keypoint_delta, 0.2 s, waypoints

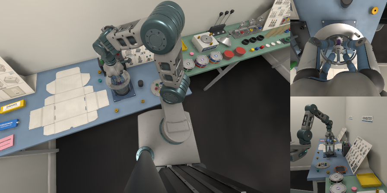R -177 598 390, 0 100 1, -43 1 -90, 47, tips 0 -32 157, 31 0 157, 0 34 157, -28 0 156. Base. Camera 756, 0 92 40, 100 0 0

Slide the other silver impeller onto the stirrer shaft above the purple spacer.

R500500500502500505498500496t500499500i502500500m500501500r498500500
